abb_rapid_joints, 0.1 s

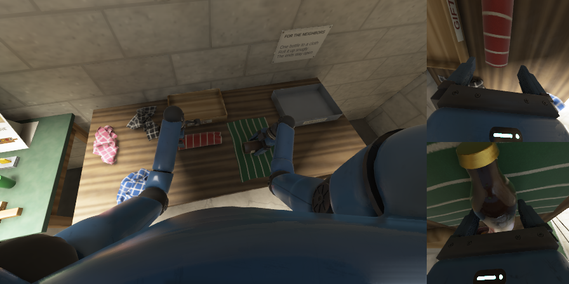R joints 29 15 71 26 -101 -117, 470 -322 30, 0 50 -87, -100 0 0, 83. L joints -20 18 89 -3 -98 99, 554 60 129, 17 0 -99, -97 17 -17, 94. Torso joints 777. Base. Camera 94 -13 865, 47 -9 -88, -19 -98 0
T_ROB_R: MoveAbsJ [29.1,15.3,71.1,26.2,-100.8,-117.4], vmax, fine, tool0;
T_ROB_R: g_MoveTo 83.4;
T_ROB_L: MoveAbsJ [-19.6,18.3,89.2,-3.2,-98.4,98.9], vmax, fine, tool0;
T_ROB_L: g_MoveTo 93.5;
Set_torso [777.0];
Set_base [0.0,0.0,0.0];

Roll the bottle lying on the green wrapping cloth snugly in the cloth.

T_ROB_R: MoveAbsJ [29.3,15.1,73.1,25.7,-102.1,-116.9], vmax, fine, tool0;
T_ROB_R: g_MoveTo 87.4;
T_ROB_L: MoveAbsJ [-19.6,18.3,89.3,-3.2,-98.4,98.9], vmax, fine, tool0;
T_ROB_L: g_MoveTo 94.0;
